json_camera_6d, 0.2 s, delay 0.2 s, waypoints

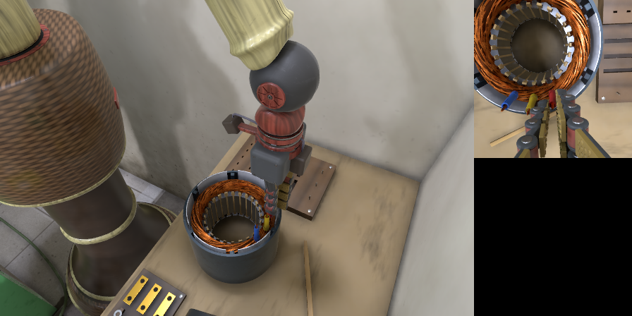R 69 83 588, 5 65 76, 49 -68 55, 8. Camera 684, -4 -65 -76
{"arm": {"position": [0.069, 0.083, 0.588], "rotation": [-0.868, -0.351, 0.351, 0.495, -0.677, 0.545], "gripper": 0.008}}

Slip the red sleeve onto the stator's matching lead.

{"arm": {"position": [0.069, 0.083, 0.587], "rotation": [-0.866, -0.355, 0.353, 0.499, -0.670, 0.550], "gripper": 0.015}}
